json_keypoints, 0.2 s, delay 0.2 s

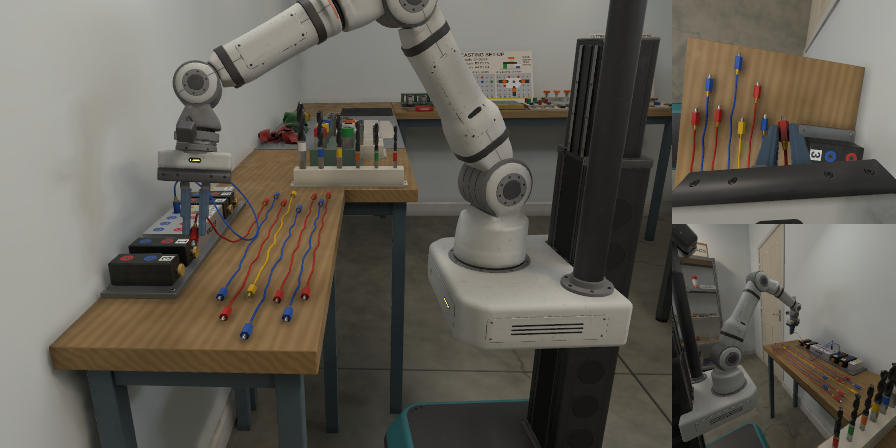R 609 216 129, 7 28 -96, 99 13 11, 13. Base. Camera 397 1028 411, -2 -94 -33, -100 3 -2
{"arm": {"points": [601.2, 182.5, 243.8, 593.0, 213.6, 127.0, 625.6, 217.9, 130.6]}, "base": [0.0, 0.0, 0.000]}

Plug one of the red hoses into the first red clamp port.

{"arm": {"points": [595.6, 178.9, 278.9, 606.3, 157.3, 160.9, 625.3, 163.4, 163.2]}, "base": [0.1, 0.0, 0.000]}
